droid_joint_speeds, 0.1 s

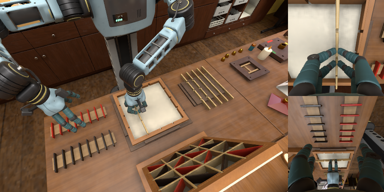R joints 123 78 -124 101 -68 81 20, 445 -354 172, 0 30 -95, -100 1 0, 112, tips 19 -66 131, 19 66 131, -19 66 131, -19 -66 131. L joints 90 -14 -109 57 -81 73 -21, 468 -123 56, 3 0 -100, -1 -100 0, 0, tips 19 10 130, 19 -5 130, -19 -5 130, -19 10 130. Torso joints 679. Base. Camera 767 -214 622, -51 22 -83, 42 91 -1

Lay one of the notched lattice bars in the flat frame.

[0.00, 0.00, 0.00, 0.00, 0.00, 0.00, 0.00, 0.00, 0.000, 0.000, 0.000, 0.000, 0.000, 0.000, 0.000, 0.000, 0.000, 0.000, 0.000, 0.000, -0.04, -0.01, -0.03, -0.01, -0.02, -0.03, 0.01, 1.00, 0.000, 0.000, 0.000, 0.000, 0.000, 0.000, 0.000, 0.000, 0.000, 0.000, 0.000, 0.000, 0.000, 0.000, 0.000, 0.00]
